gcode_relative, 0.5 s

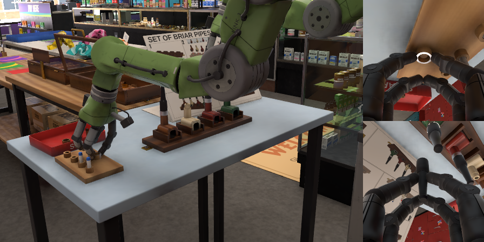R 542 -143 184, 25 24 -94, -70 71 0, 7, tips 18 -12 146, 18 11 146, -18 5 145, -18 -6 146. L 516 301 35, 33 13 -93, -34 94 1, 17, tips 18 17 146, 18 -16 145, -18 -8 142, -18 8 142. Base. Camera -317 713 401, 72 -61 -32, -66 -75 -3

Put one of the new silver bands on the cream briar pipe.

T1 G91 G1 X0.0 Y0.0 Z0.0 A0.0 B0.0 C0.0 S0.0
T2 G91 G1 X0.3 Y-0.5 Z23.3 A0.0 B0.0 C0.0 S1.8
T2 M100 (index) 0.0 -1.6 0.9
T2 M100 (middle) 0.0 -1.6 1.1
T2 M100 (ring) 0.0 1.6 1.1
